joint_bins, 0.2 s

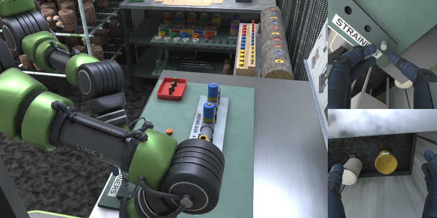R joints 5 45 31 -3 -116 -5, 625 -272 87, 0 0 -100, 100 0 0, 126, tips 0 -75 146, 12 74 147, -12 74 147. L joints -34 13 82 13 -60 158, 506 -86 77, -3 4 -100, 60 -80 -5, 19, tips 0 18 145, 12 -18 147, -12 -17 147. Torso joints 829. Base. Camera 728 -549 617, -20 79 -58, 98 21 -4

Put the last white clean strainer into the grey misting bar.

128 128 128 128 128 128 255 128 128 128 128 128 128 128 128 128 127 128 128 128 128 129 38 128 128 128 128 128 128 128 128 128 128 128 128 128
